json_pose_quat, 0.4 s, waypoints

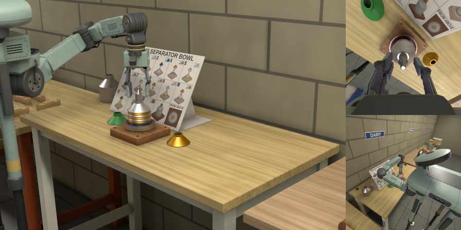R 551 -245 169, 0 0 -100, 71 -70 0, 52. Base. Camera -437 -1724 645, 58 75 -31, 79 -62 -3
{"arm": {"position": [0.551, -0.245, 0.169], "rotation": [0.001, 0.923, 0.385, 0.000], "gripper": 0.052}, "base": [0.000, 0.000, 0.000]}

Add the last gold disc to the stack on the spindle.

{"arm": {"position": [0.548, -0.305, 0.206], "rotation": [0.000, 0.923, 0.384, 0.000], "gripper": 0.058}}
